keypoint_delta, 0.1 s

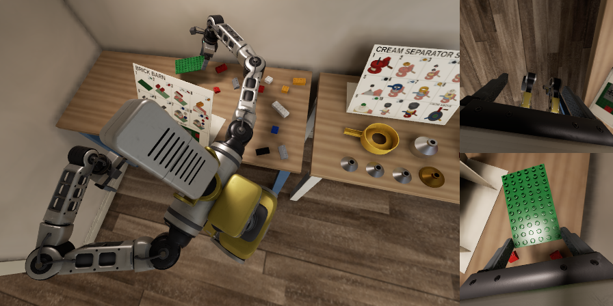R -219 781 871, -47 88 -5, -12 0 99, 94. L -497 739 234, 0 100 0, 51 0 86, 110. Base. Camera 907, -9 92 39, 100 10 0

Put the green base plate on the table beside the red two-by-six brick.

R539466483513500500492500476 L500500500 B500500500
